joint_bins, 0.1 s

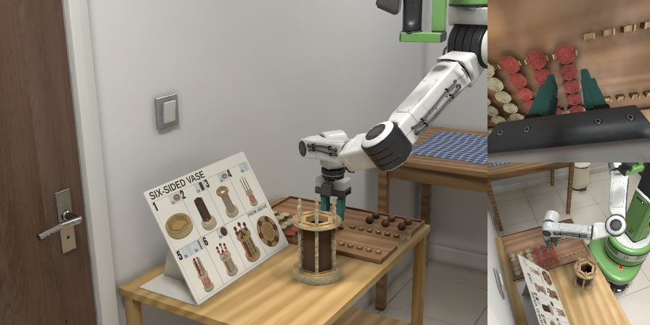R joints -69 56 108 100 -53 -81 -124, 699 36 55, 0 0 -100, -99 11 0, 38. Torso joints 547. Base. Camera 29 1780 774, 47 -84 -28, -88 -48 -3

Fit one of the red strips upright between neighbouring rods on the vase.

128 127 129 127 129 129 129 103 128 128 128 128
